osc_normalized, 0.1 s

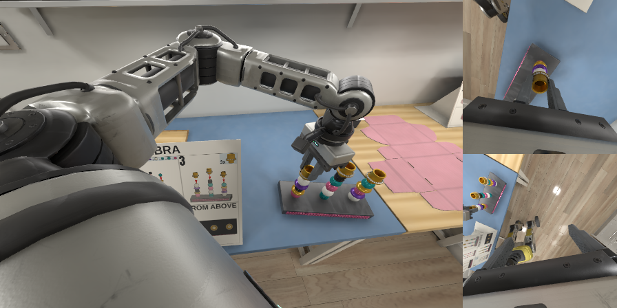R 345 -312 523, 0 0 -100, 0 -100 0, 110. L 430 90 161, 0 0 -100, 53 85 0, 28. Base. Head 44 48. Camera 96 55 517, 48 47 -74, 70 -72 0

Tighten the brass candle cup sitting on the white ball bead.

[0.000, 0.000, 0.000, 0.000, 0.000, 0.000, -1.00, 0.000, 0.000, 0.000, 0.002, -0.001, -0.275, 0.27, 0.000, 0.000, 0.000, 0.000, 0.000]
